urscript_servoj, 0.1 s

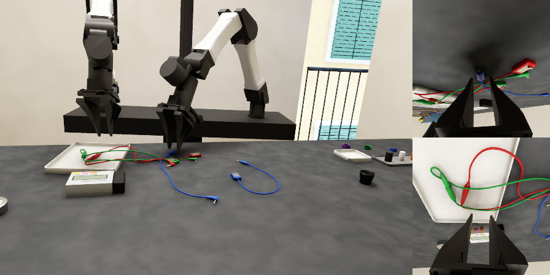R joints 13 32 82 44 93 16, 506 -190 898, 37 4 -93, 4 100 6, 27. L joints 42 33 98 15 99 14, 437 -16 845, 53 -26 -81, 43 90 0, 26. Camera 1258 19 1109, -96 6 -28, 5 100 5
servoj([0.2331, 0.5551, 1.4310, 0.7731, 1.6178, 0.2727]) # right
rq_move(164) # right
servoj([0.7343, 0.5677, 1.7105, 0.2533, 1.7355, 0.2363]) # left
rq_move(167) # left

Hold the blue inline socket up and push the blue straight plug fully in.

rq_move(165) # right
servoj([0.7312, 0.5156, 1.6515, 0.3807, 1.7466, 0.2689]) # left
